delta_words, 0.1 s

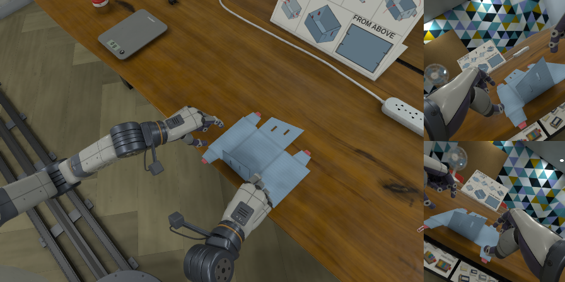R 32 680 237, 23 82 53, 55 -56 62, 34, tips 15 12 124, 15 78 125, 6 44 74, -10 40 66, -22 38 60. L -63 686 399, 54 83 16, -70 55 -45, 33, tips 15 -14 125, 15 -81 125, 6 -43 74, -10 -40 66, -22 -39 60. Camera 758, -8 87 48, 100 9 0

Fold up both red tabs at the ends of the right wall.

R right 7 down 6 near 14 tipnear 3 ccw 1 tipleft 3 close 14t500511500i500493500m500500500r500500500l500500500 L left 14 down 2 near 18 tipnear 3 tipleft 3 close 11t500495500i500508500m500500500r500500500l500500500
